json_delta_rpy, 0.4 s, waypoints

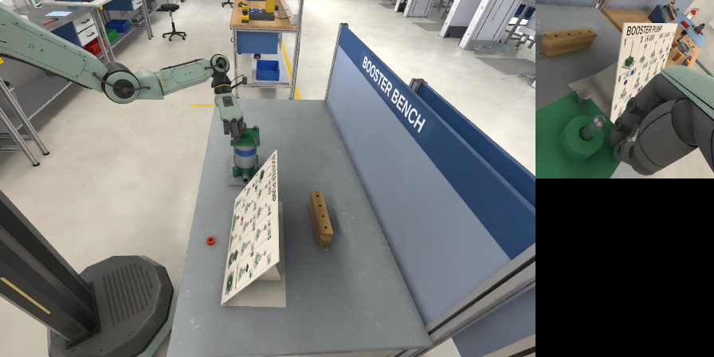R 707 -75 216, -1 -5 -100, -22 -97 5, 2, tips 14 41 148, 28 50 145, 10 75 151, -13 51 68. Base. Camera 317 -859 808, 42 60 -68, 84 -54 4

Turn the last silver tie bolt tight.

{"arm": {"position": {"x": -2.7, "y": -2.3, "z": -1.6}, "rotation": {"roll": 0.1, "pitch": 0.0, "yaw": -0.8}, "grip": 0.09, "thumb": {"thumb_x": 1.5, "thumb_y": -4.5, "thumb_z": -0.8}, "index": {"index_x": 0.6, "index_y": 7.3, "index_z": 0.2}, "middle": {"middle_x": 0.3, "middle_y": 5.8, "middle_z": -0.9}, "ring": {"ring_x": 0.0, "ring_y": -1.4, "ring_z": 0.5}}}
